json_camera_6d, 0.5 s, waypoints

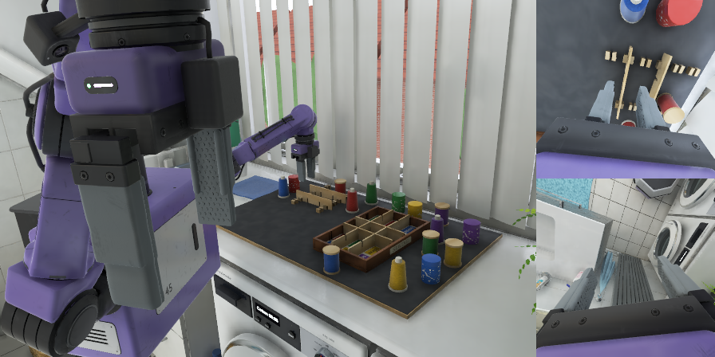R -56 40 285, 7 94 33, 32 -34 89, 94. L 136 -9 1534, 8 94 33, 74 -28 61, 36. Base. Camera 622, -7 -94 -33
{"right": {"position": [-0.056, 0.040, 0.285], "rotation": [-0.946, -0.041, 0.321, 0.316, -0.338, 0.887], "gripper": 0.094}, "left": {"position": [0.136, -0.009, 1.534], "rotation": [-0.668, -0.198, 0.717, 0.740, -0.275, 0.613], "gripper": 0.036}, "base": [0.000, 0.000, 0.000]}

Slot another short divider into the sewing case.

{"right": {"position": [-0.056, 0.040, 0.285], "rotation": [-0.941, -0.046, 0.335, 0.330, -0.338, 0.882], "gripper": 0.094}, "left": {"position": [0.160, 0.056, 1.533], "rotation": [-0.668, -0.198, 0.718, 0.741, -0.275, 0.613], "gripper": 0.020}, "base": [0.000, 0.000, -0.001]}
